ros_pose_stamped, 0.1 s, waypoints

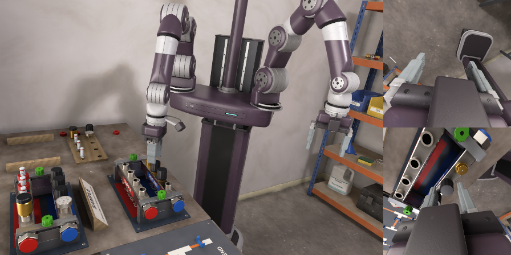R 418 -121 128, 1 0 -100, -99 -15 -1, 45. L 242 417 226, 0 0 -100, 0 -100 0, 94. Base. Camera 1235 276 600, -88 -30 -36, -35 93 10
right_pose: {position: {x: 0.4175, y: -0.1205, z: 0.1280}, orientation: {x: -0.757, y: 0.654, z: -0.003, w: 0.003}}
right_gripper: {position: 0.0452}
left_pose: {position: {x: 0.2422, y: 0.4174, z: 0.2260}, orientation: {x: 1.000, y: 0.000, z: 0.000, w: 0.002}}
left_gripper: {position: 0.0940}
base: {forward: 0.0000, left: 0.0000, turn_left: 0.000}

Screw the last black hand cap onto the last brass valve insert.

right_pose: {position: {x: 0.3829, y: -0.2596, z: 0.1386}, orientation: {x: -0.830, y: 0.558, z: -0.003, w: 0.003}}
left_pose: {position: {x: 0.2418, y: 0.4172, z: 0.2262}, orientation: {x: 1.000, y: 0.000, z: 0.000, w: 0.000}}
base: {forward: -0.0002, left: 0.0005, turn_left: 0.001}
